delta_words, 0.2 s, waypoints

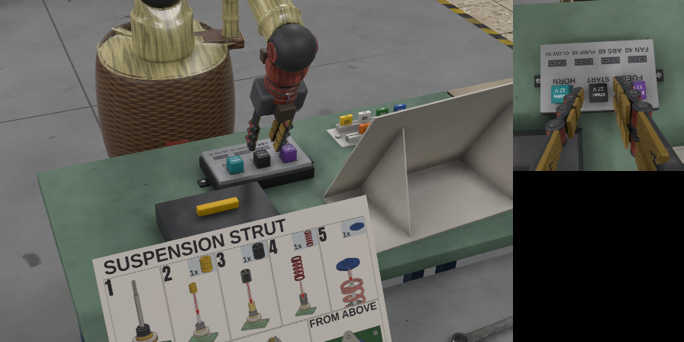R 16 820 1348, -16 90 41, 93 1 36, 39. Camera 1745, 0 55 83, 100 0 0

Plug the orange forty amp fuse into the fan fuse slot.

R right 13 up 9 away 9 tipnear 9 cw 5 tipright 2
